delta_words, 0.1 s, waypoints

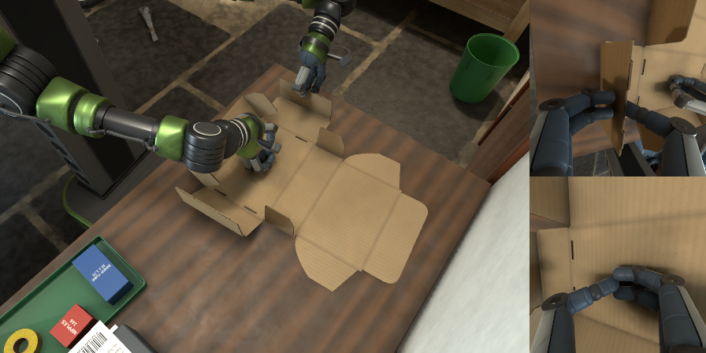R 17 737 499, 42 89 17, -40 35 -85, 0, tips 0 -7 127, 12 3 130, -12 1 124. L 99 689 638, -15 92 -36, -51 -39 -77, 5, tips 0 10 128, 12 -12 130, -12 -12 130. Base. Camera 745, 0 86 52, 100 -1 0

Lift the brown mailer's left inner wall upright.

R left 4 down 15 away 3 tipaway 1t500500500i500500500m500508507 L up 29 near 10 tipaway 2 ccw 1 tipright 4 close 5t500494496i500507497m500507497 B500500500
